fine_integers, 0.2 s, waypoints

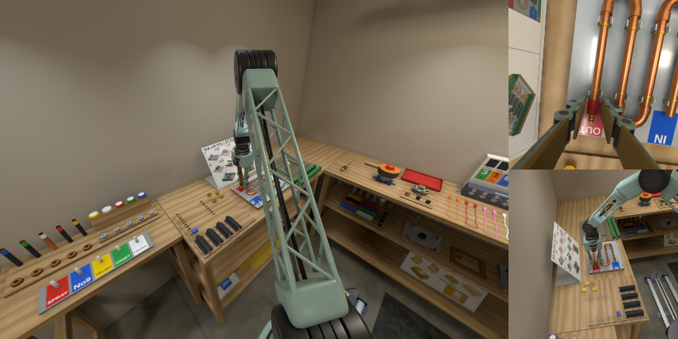R 756 -466 53, 0 0 -100, -100 2 0, 32. Base. Camera 43 147 759, 60 -60 -53, -71 -71 0
75610,-46562,5284,-21924,22457,-22,3189,0,0,0

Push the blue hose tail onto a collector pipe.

75533,-45804,7932,-22096,22350,-59,3189,0,3,1
